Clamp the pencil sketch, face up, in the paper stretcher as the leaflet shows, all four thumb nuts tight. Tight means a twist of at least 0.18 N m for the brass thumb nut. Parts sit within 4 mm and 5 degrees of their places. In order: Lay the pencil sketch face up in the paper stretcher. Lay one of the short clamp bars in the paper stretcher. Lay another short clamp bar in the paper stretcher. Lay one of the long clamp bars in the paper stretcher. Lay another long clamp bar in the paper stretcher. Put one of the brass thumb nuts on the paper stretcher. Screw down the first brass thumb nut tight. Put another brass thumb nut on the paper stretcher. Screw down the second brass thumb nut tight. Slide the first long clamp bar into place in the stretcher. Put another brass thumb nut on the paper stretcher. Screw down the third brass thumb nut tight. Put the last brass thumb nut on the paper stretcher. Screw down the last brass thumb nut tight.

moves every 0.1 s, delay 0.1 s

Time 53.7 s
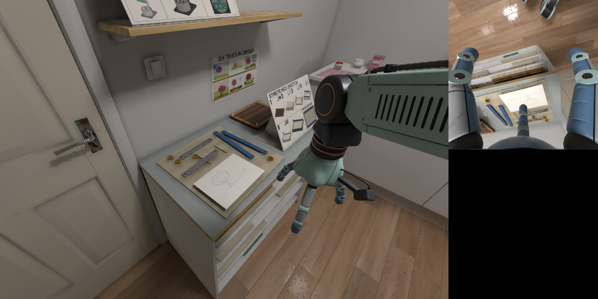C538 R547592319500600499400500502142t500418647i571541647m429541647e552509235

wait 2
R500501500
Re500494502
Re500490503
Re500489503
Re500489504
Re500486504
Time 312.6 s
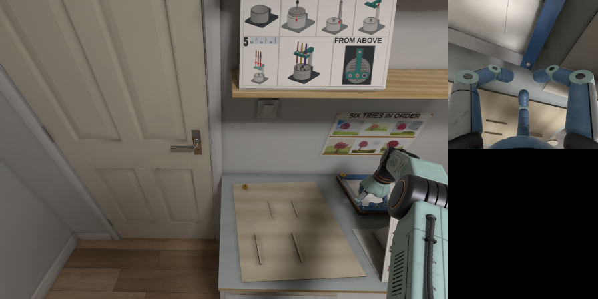C538 R651673374499600500485500401034t500475633i522513632m478513633e603581308

R463500510499470500500
R457500512499465500500
R454500512500463500500
R454500512500463500500
R455500511500464500500
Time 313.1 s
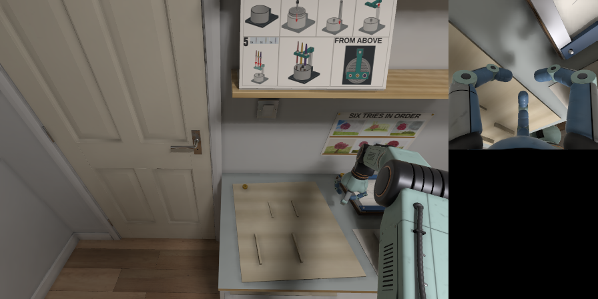C538 R631673379500600500541500409039t500473633i524513632m476514633e592572311

R454500512500463500500
R454499512500463500500
R454500512499463500500
R455500512499463501500
R455501512500463501500
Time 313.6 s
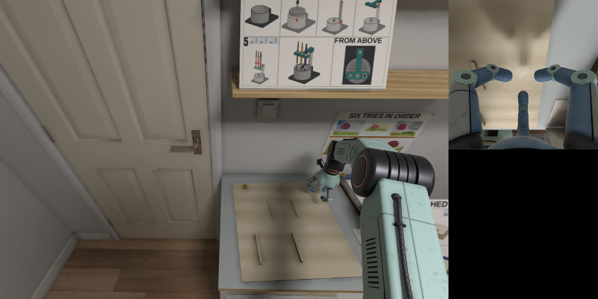C538 R606673386501600500590499457039t500473633i524513632m476514633e579568315

R454501512500463500500
R454500512500464500500
R454500512500463500500
R455500512500463500500
R455500512500464500500
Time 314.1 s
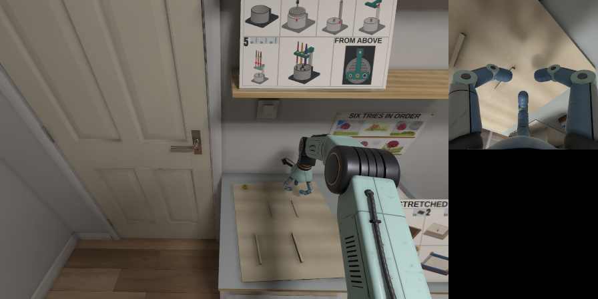C538 R581674393501600500597499526039t500473633i524513632m476514633e567568318

R455500512500463501500
R455500511500463501500
R454501511500463500500
R454500512500463500500
R454500512500463500500
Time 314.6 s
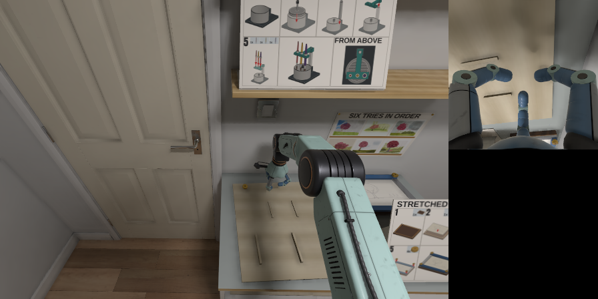C538 R556674400500600500557500582039t500473633i524513632m476514633e554572321

R455501512500464500500
R456502512500465500500
R462503510500469500500
R470506508500475500500
R480510505500484500500
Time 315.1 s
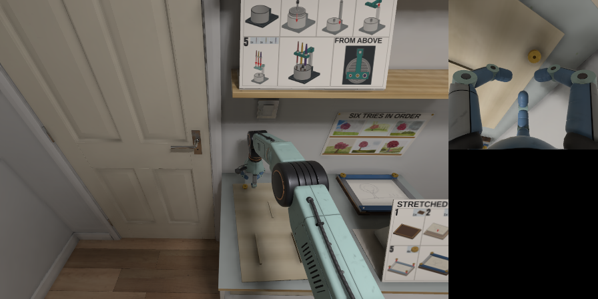C538 R533674406500600500495500600039t500473633i524513632m476514633e542584324

R490513503500491500500
R496513502
R499513501
R500510500
R500506500
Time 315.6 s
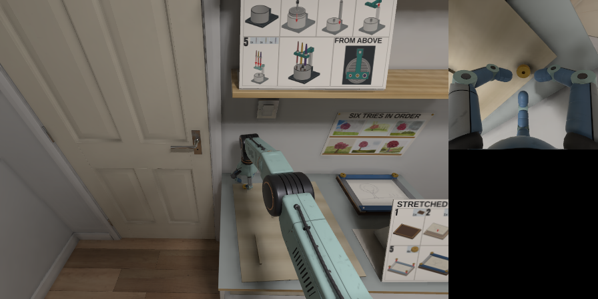C538 R527681408500600499478501597039t500473633i524513632m476514633e539594325

hold
hold
hold
R500502501
R500506501
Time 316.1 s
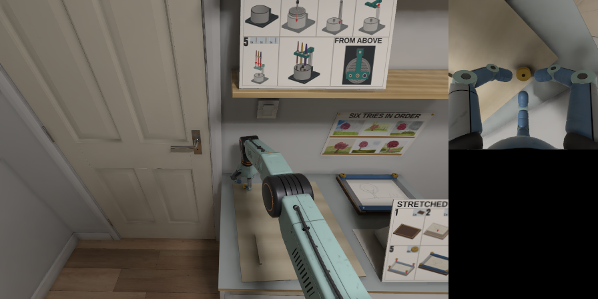C538 R527682408500600500478500598039t500473633i524513632m476514633e539595325

R501511501
R501513502
R501513501
R500511500
R500508500
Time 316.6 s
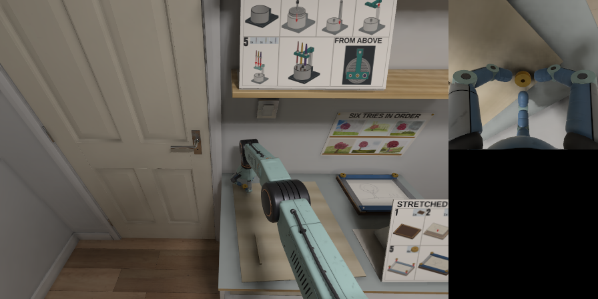C538 R527687408500600500478500598039t500473633i524513632m476514633e539602326

R500505501
hold
hold
hold
Rt500506500i496498500m505497500
hold
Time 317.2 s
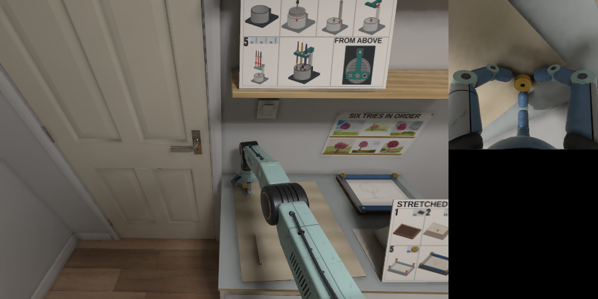C538 R527690409500600500478500598039t500473633i524513632m476514633e539604326

Ri496498500
Rt500503500i496498500m505497500
Rt500502500i496498500
Rt500503500i496498500
Rt500500499i498499499m502499499
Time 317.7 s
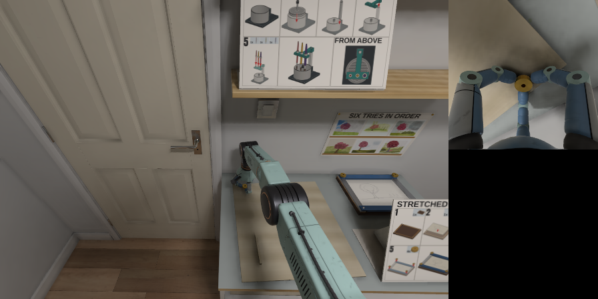C538 R527690409500600500478500598025t500479633i518511633m483510633e539604326

Rt500502498i496497497m505497497
Rt500504497i493496495m508496495
hold
Rm506497496
Ri494497497
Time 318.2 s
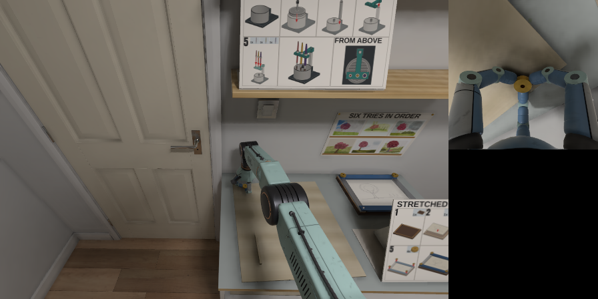C538 R527690409500600500478500598021t500480632i516509631m485509632e539604326

hold
hold
R500496499
R500491499
R500482500
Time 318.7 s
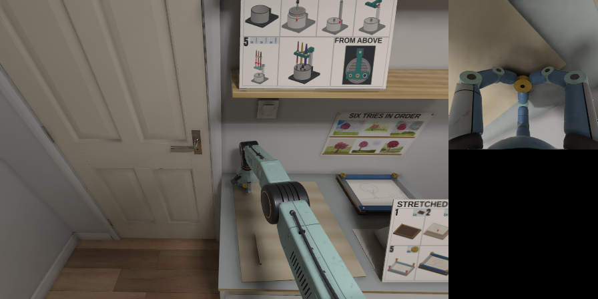C538 R527689408500600500478500598021t500480632i516509632m485509632e539603326

R500476500
R504472499500498500500
R509473497500495500500
R519478494500491500500
R530486492500487500500
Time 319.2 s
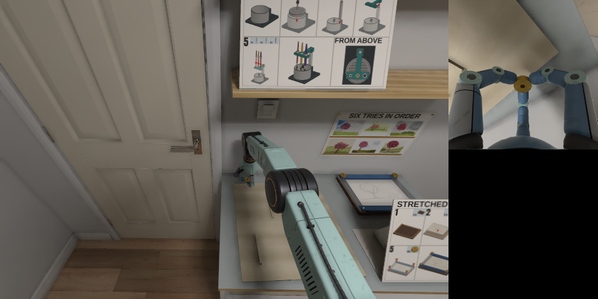C538 R530676408500600500473500596021t500480632i516509632m485509632e540590325

R540493490499484500500
R545498488499481500500t500504497m506496496
R547500488500479500500t500505497i493496496m507495496
R547499487500479500500t500506497i492495495m508495495
R548499487500479499500t500506497i491495495
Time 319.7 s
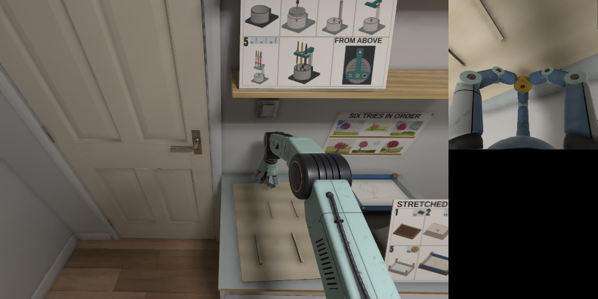C538 R553673401499600500442499581021t500481631i516509631m485508632e551575322

R548500487500479499500m509495494
R547500487499479500500
R547499488499479500500
R548500487500479499500
R548500487500478499500
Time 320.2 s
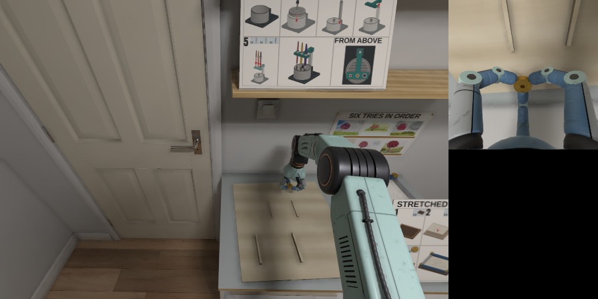C538 R579673394499600500415499552021t500481632i516509631m485508632e565569319

R547500487500478499500
R547500488500479499500
R548499488499479499500
R548500487499479500500
R548500487500479500500
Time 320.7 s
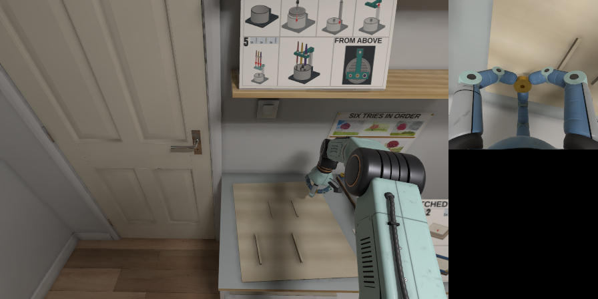C538 R605673387500600500401500514021t500481632i516509631m485508632e578568316

R548500487500479499500
R548500487500479499500
R548500487500479500500
R548500487500478500500
R547500487500479499500
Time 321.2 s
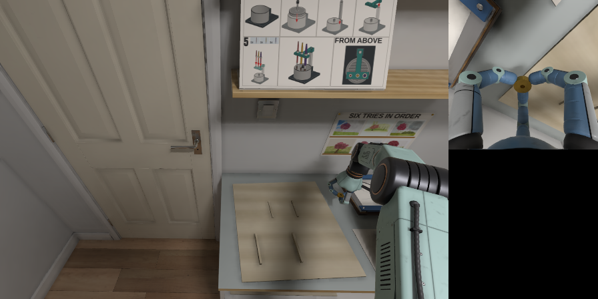C538 R631673379499600500403499474021t500481632i516509631m485508632e592572312

R545500488500480499500
R543501489500481499500
R535503491500485499500
R524504493500489500500
R513504496500494500500t500505497i493497496m507495496
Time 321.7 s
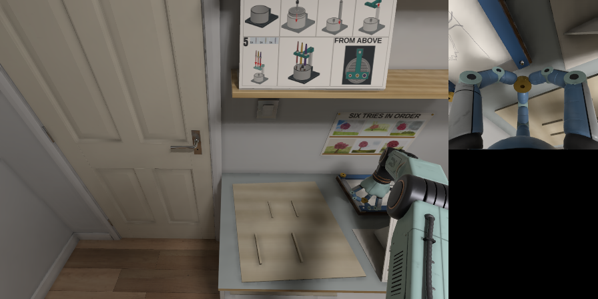C538 R654674373499600500418499442021t500481632i516509631m485508632e605583307

R506504499500498499500t500503498i495498497m505496497
R502502500500499499500
Ri495497497
hold
hold
R500503500
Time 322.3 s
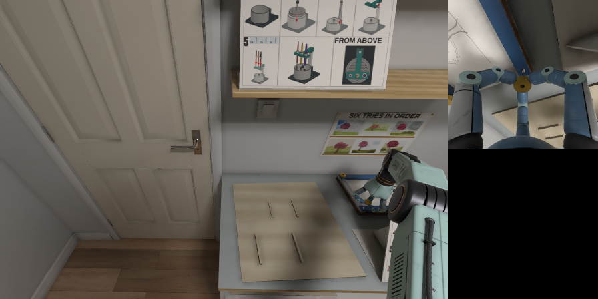C538 R655675373500600500420500440021t500480632i516509631m484508632e605585307

R499506499
R499509499
R500511499
R500511499
R500507500
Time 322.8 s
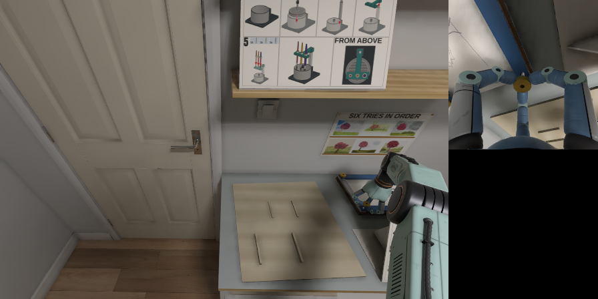C538 R655679372500600500420500440021t500480632i516509631m484508632e606586307

R500505500
R500505500
R500504500
R500503500
hold
